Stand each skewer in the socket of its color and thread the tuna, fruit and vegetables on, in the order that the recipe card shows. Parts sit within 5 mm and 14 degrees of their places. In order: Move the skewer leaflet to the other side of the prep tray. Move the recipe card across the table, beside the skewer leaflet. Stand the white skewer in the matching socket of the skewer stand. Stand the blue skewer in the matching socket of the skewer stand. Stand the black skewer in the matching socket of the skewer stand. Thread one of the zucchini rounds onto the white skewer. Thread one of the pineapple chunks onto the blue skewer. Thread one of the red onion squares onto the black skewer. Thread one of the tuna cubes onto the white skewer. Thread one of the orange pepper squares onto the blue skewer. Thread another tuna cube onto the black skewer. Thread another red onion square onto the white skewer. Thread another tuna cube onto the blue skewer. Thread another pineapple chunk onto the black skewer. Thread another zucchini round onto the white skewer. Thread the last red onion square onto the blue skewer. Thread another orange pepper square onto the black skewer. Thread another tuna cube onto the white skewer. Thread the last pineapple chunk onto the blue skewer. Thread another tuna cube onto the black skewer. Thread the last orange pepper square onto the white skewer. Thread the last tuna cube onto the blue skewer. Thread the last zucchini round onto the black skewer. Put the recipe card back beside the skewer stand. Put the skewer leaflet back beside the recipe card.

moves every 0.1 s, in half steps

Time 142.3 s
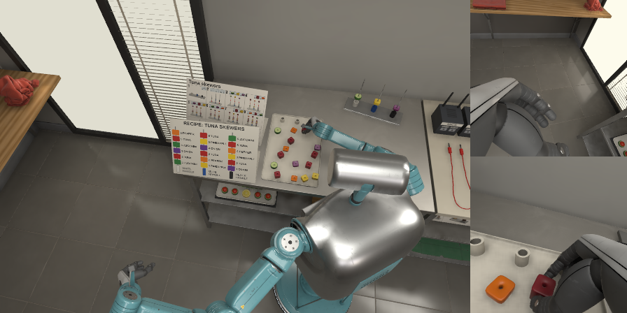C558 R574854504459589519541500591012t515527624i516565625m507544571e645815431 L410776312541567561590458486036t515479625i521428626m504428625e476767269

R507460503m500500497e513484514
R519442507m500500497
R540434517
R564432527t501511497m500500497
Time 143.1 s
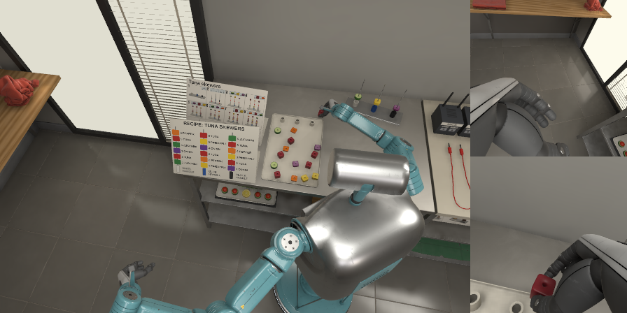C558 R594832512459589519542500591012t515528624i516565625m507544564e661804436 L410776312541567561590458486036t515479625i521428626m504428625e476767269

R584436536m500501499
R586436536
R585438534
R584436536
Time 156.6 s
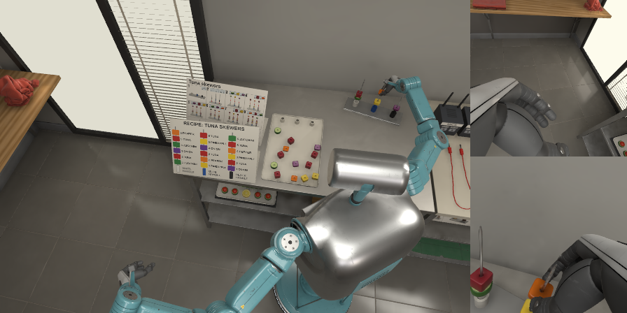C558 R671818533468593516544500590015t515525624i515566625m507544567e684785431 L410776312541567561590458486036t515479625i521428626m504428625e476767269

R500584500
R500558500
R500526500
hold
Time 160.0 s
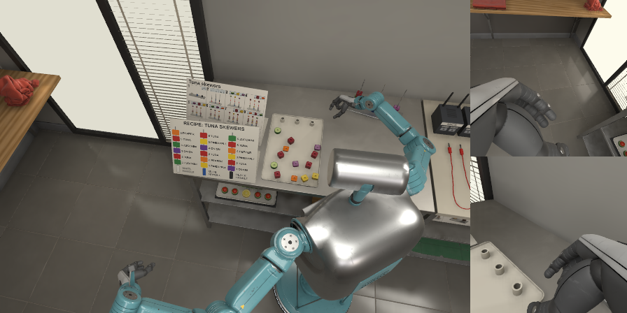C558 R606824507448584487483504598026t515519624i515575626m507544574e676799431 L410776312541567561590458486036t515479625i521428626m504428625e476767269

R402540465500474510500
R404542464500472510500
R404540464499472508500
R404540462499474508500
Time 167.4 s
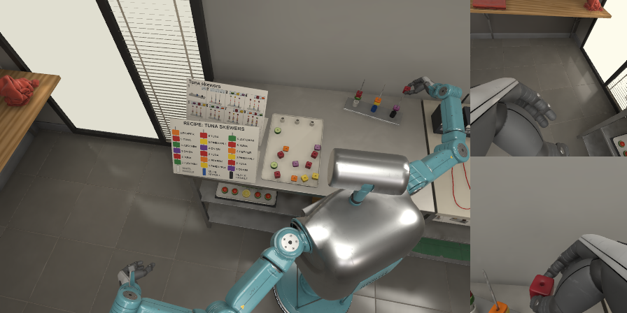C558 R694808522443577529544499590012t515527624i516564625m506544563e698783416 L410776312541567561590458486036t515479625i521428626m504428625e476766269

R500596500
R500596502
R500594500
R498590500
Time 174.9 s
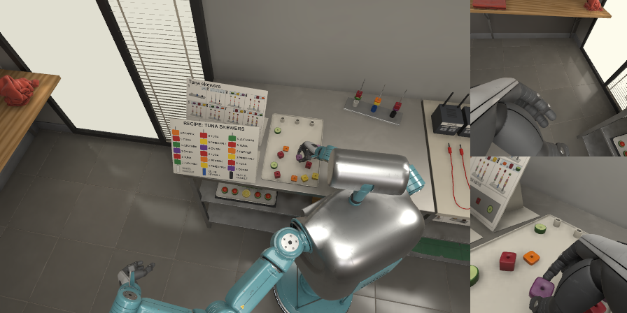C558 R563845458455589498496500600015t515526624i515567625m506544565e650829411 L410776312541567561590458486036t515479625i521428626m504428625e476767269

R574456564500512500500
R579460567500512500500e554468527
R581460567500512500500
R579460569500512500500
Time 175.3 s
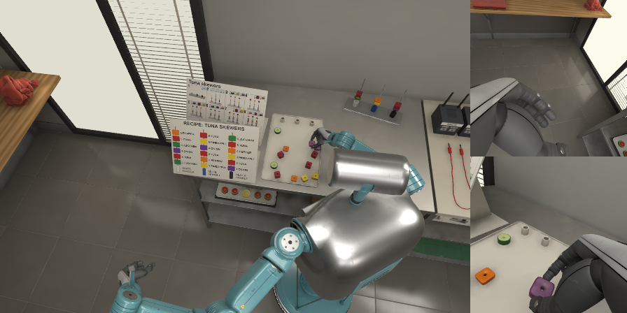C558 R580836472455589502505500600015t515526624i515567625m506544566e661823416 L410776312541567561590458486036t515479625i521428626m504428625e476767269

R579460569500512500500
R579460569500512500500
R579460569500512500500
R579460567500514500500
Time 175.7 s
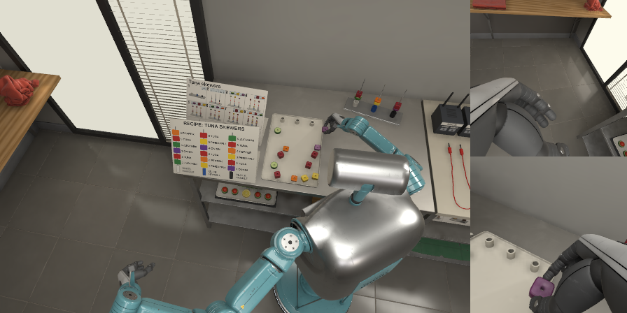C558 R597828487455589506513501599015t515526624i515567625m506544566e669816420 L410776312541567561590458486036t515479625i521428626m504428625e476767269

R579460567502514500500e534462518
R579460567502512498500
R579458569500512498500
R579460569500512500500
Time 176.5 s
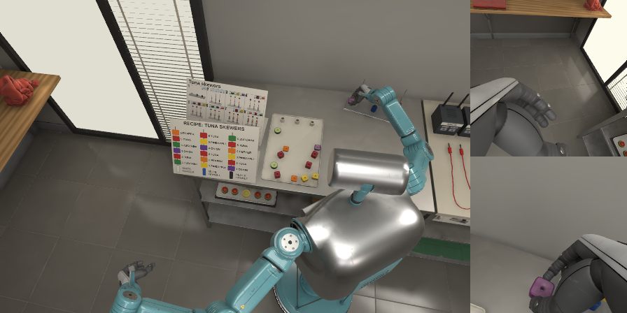C558 R628812514457589513530500595015t515526624i515567625m506544566e677801428 L410776312541567561590458486036t515479625i521428626m504428625e476767269

R579460567502512500500
R579460567502514500500t500505499i501496500
R577462566502514500500t500506499i501495499
R572464564500512498500i501493499m500501499
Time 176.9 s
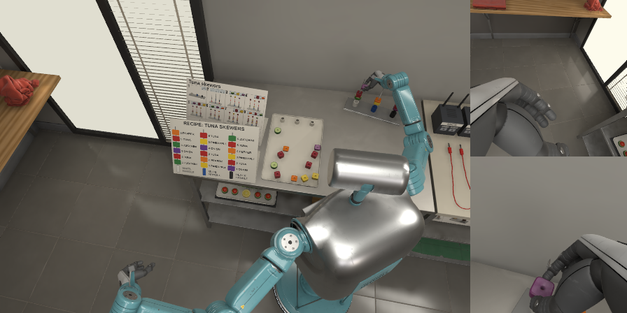C558 R645803528458589517538500592014t515527624i516568625m506544566e676793434 L410776312541567561590458486036t515479625i521428626m504428625e476767269

R560470554500510498500t500507498i501492498m500501498
R541478537502508500500t500508498i501491498m500501498
R522488520t501510498i501491498m500500498
Rt501508498i501492498m500500498
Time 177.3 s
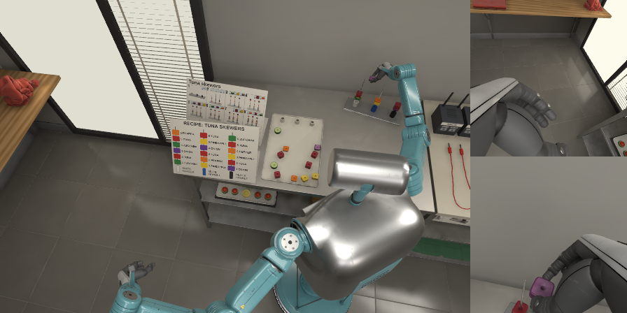C558 R655798537459589520543500590014t515527624i516567625m506545564e673787439 L410776312541567561590458486036t515479625i521428626m504428625e476767269

R502500502t500504499i500496499m500500499
Rt500503499i500497499m500500501
R500500500m500500502
R496500503m500499503
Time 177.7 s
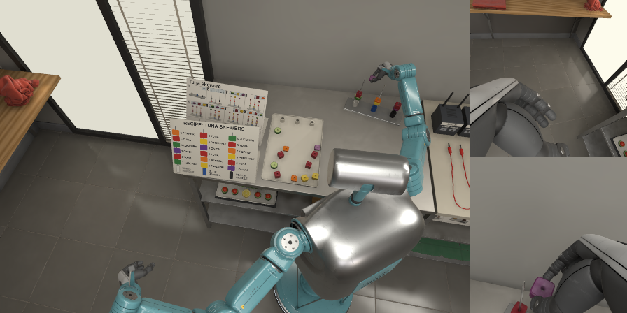C558 R655798537459589520543500590015t515526624i515568625m506545565e673787439 L410776312541567561590458486036t515479625i521428626m504428625e476767269

R485504517
R473506531
R469506534
R476508527
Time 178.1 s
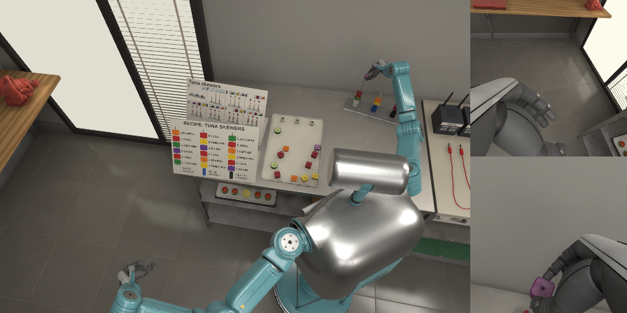C558 R649800543459589520543500590014t515526624i515568625m506544566e667785443 L410776312541567561590458486036t515479625i521428626m504428625e476767269

R488512512500502498500t501504500
R497514505
R500518500500500500500
R500526500
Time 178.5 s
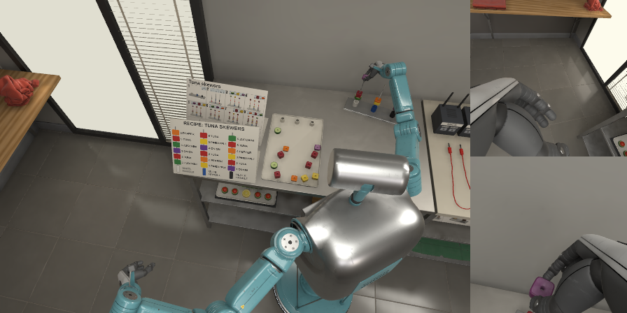C558 R649803544459589520544500590014t515526624i515568625m506544566e665785444 L410776312541567561590458486036t515479625i521428626m504428625e476767269

R500544500
R500562500
R500570500
R500570500
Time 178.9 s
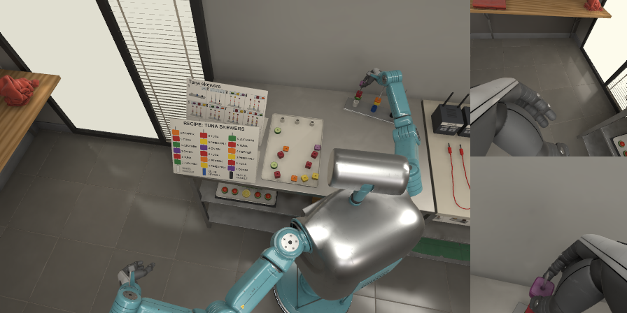C558 R649816544459589520543500590014t515526624i515568625m506544566e665790442 L410776312541567561590458486036t515479625i521428626m504428625e476767269

R500572498
R500568498
R500546500
R500522500
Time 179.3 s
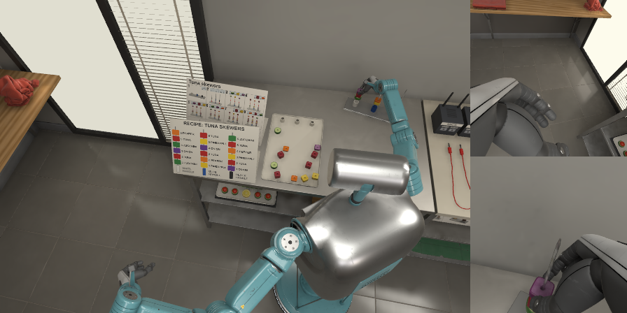C558 R649827544459589520543500590014t515526624i515568625m506544566e664795440 L410776312541567561590458486036t515479625i521428626m504428625e476767269

hold
R500502500
hold
hold
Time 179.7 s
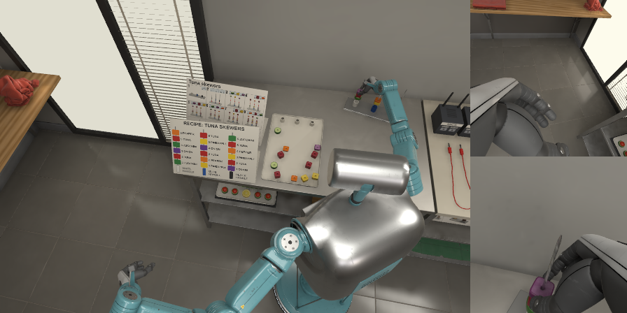C558 R649828544459589520544500590014t515526624i515568625m506544566e664796440 L410776312541567561590458486036t515479625i521428626m504428625e476767269

hold
R500498500t500502500i500498500
Rt499500500i500499500
R500496500t500499500i500501500
R500494500t500498500i500502500
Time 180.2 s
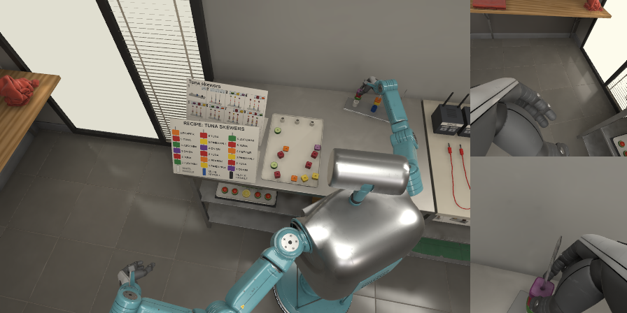C558 R649827544459589520544500590016t515525625i515569625m506544566e664796440 L410776312541567561590458486036t515479625i521428626m504428625e476767269

R500484500t500498500i500503500
R500468500t500497500i500503500
R500438500t500494500i500504500m500500503
R500410500m500500505
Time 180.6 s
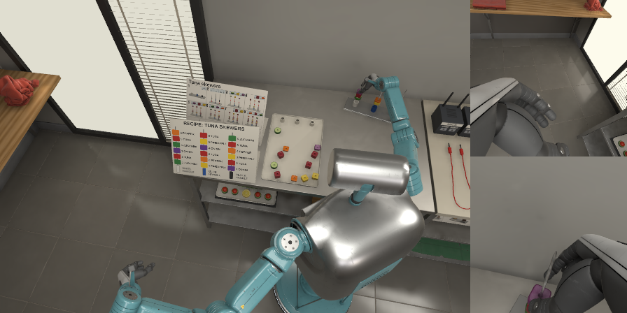C558 R648820544459589520544500590021t515522625i515572625m506544567e664793441 L410776312541567561590458486036t515479625i521428626m504428625e476767269

R500394500m500500506e507452517
R497396494i500502500
R481420473m500500503
R462454446498502500500
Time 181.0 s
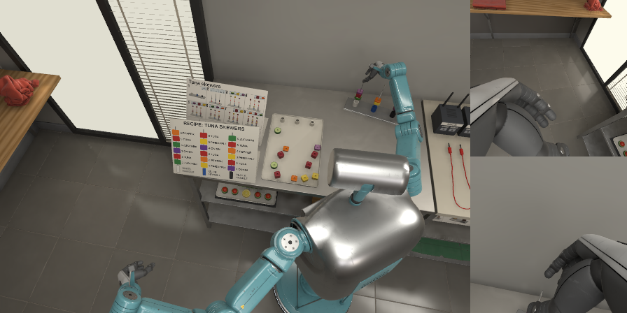C558 R647800541459589520544500590026t515519625i515575625m506544573e666786443 L410776312541567561590458486036t515479625i521428626m504428625e476767269

R448482426500504500500
R440498415500504500500
R436514412498504500500
R436526412498504500500
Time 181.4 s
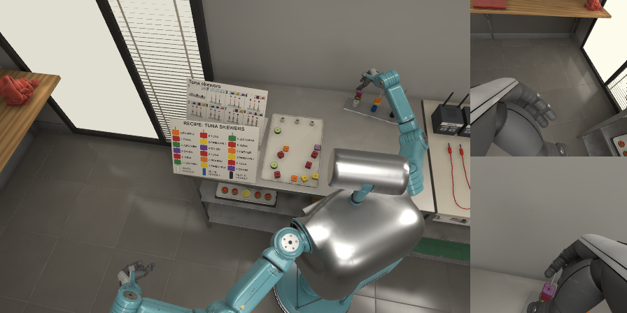C558 R635798525460589522547499588026t515518625i515575625m506543574e672794437 L410776312541567561590458486036t515479625i521428626m504428625e476767269

R438540416498504500500
R441548417498504502500
R441554419498504502500
R441556419498504500500
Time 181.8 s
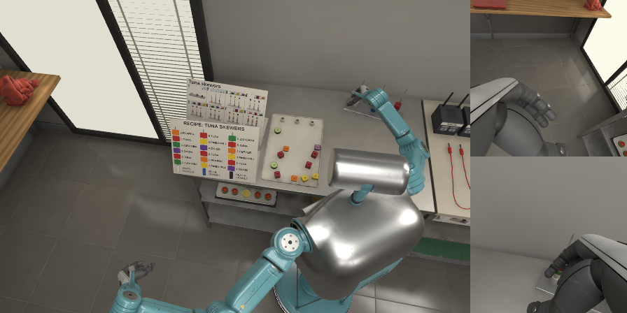C558 R624806510461589523550499587026t515518625i515575625m506543574e674803430 L410776312541567561590458486036t515479625i521428626m504428625e476767269

R441558419498504500500e493538473
R441558419498504500500
R441558419498504500500
R441556419498504500500
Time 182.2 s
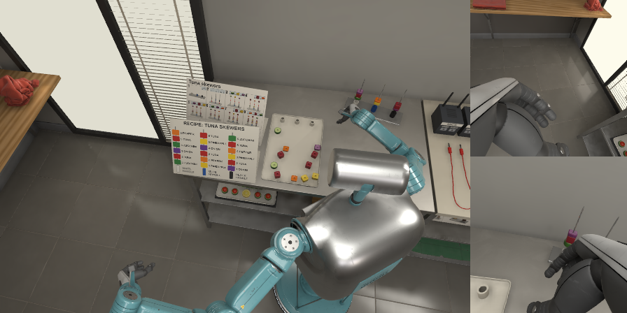C558 R610819490461589524553500585026t515518625i515575625m506543574e671811424 L410776312541567561590458486036t515479625i521428626m504428625e476767269

R441556421500504500500
R441556421500504500500
R443556421498504500500e464540472
R443556421498504500500e463538472
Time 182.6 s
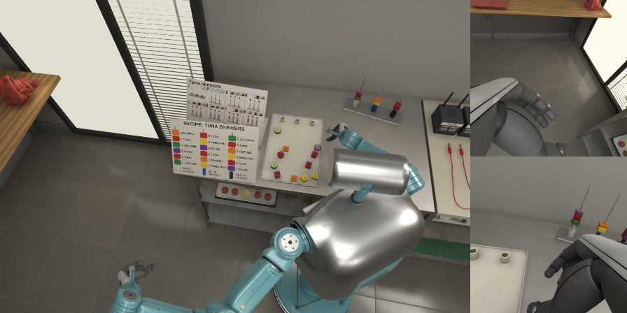C558 R599829476462589525555500583026t515518625i515575625m506543574e664821417 L410776312541567561590458486036t515479625i521428626m504428625e476767269

R444554423500504500500e460536469
R447548428500504498500
R462536446
R476524468
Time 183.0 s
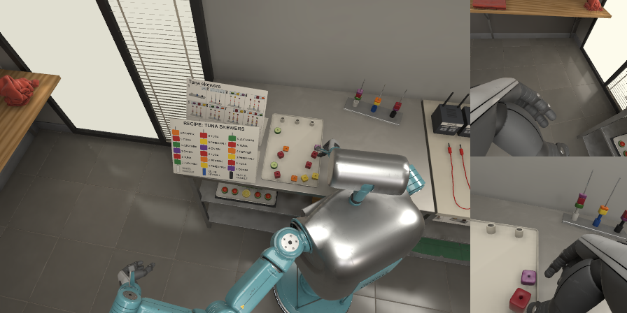C558 R588841459463589527558499582026t515518625i515575625m506543574e656828411 L410776312541567561590458486036t515479625i521428626m504428625e476767269

R489514486
hold
R500500498
hold
hold
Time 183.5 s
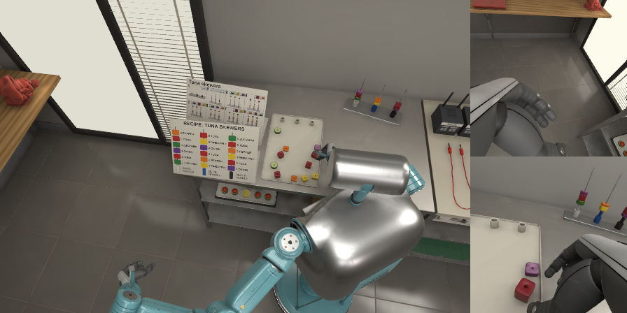C558 R586842457463589526558500582026t515518625i515576625m506543574e655829410 L410776312541567561590458486036t515479625i521428626m504428625e476767269

R491508520500504502500
R482516536500506502500
R480520536
R485520527
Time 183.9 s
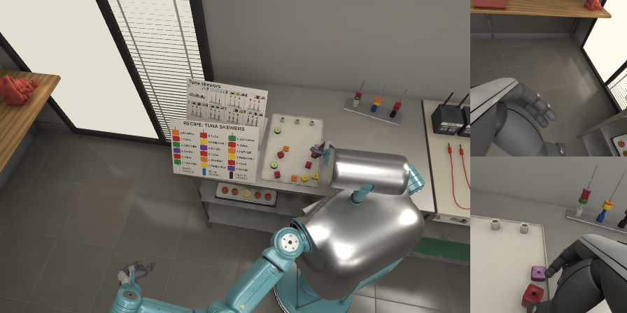C558 R583845462463589527560500580026t515518625i515576625m506543574e652829411 L410776312541567561590458486036t515479625i521428626m504428625e476767269

R495528515
R499536504t500504500i500498500e509500494
R500536500t500510500i500492500
R500526500t500512500i500489500
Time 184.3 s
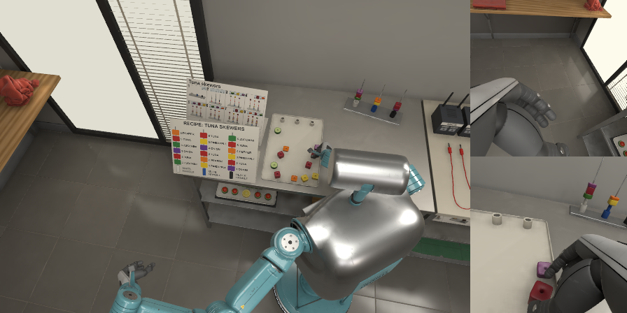C558 R582852464463589527560500580021t515522625i515573625m506543574e652829410 L410776312541567561590458486036t515479625i521428626m504428625e476767269

R500514500t500505500i500490500
Rt500504500i500495500
Rt501504499i501497499
Rt501510497i501493498m500500497
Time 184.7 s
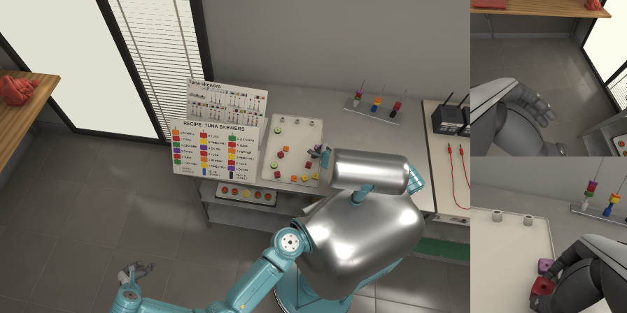C558 R582853464463589527560500580013t515527625i515567626m506543574e652829410 L410776312541567561590458486036t515479625i521428626m504428625e476767269

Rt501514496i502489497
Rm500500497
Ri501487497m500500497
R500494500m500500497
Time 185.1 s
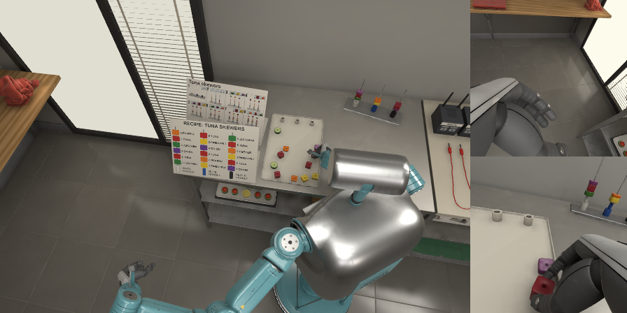C558 R582853464463589527560500580011t515529624i516567625m506544570e652829409 L410776312541567561590458486036t515479625i521428626m504428625e476767269

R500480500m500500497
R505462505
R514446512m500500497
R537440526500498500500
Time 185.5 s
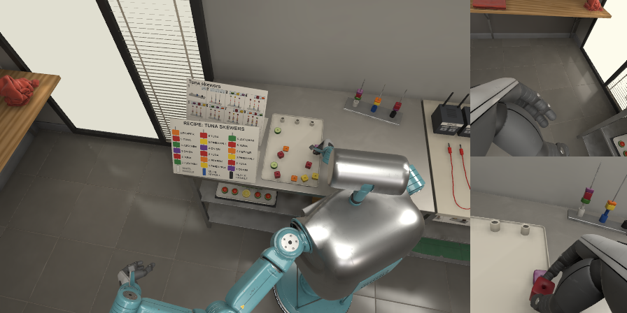C558 R585845466463589527560500580011t515529624i515566626m507544566e652828412 L410776312541567561590458486036t515479625i521428626m504428625e476767269

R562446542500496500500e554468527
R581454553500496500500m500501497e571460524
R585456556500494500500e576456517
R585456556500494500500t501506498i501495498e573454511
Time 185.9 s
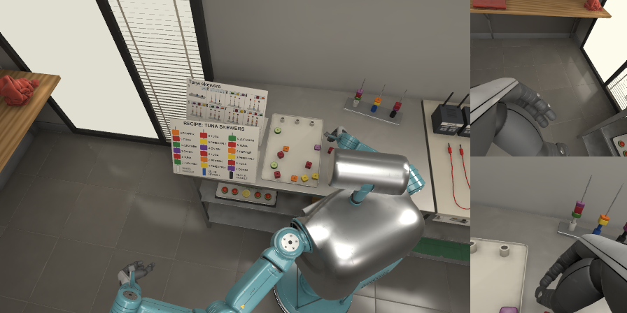C558 R601835477462589526557500582000t516540621i517555623m507545563e665821416 L410776312541567561590458486036t515479625i521428626m504428625e476767269

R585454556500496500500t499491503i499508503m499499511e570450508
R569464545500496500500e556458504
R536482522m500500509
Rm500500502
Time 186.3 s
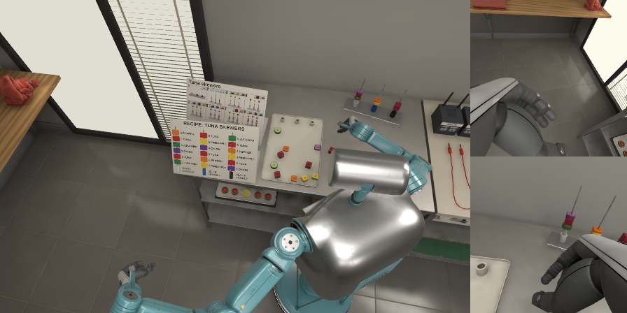C558 R612829484462589524554500584007t515532624i516563626m506543574e677813417 L411776312541567562590458486036t515479625i521428626m504428625e476767269

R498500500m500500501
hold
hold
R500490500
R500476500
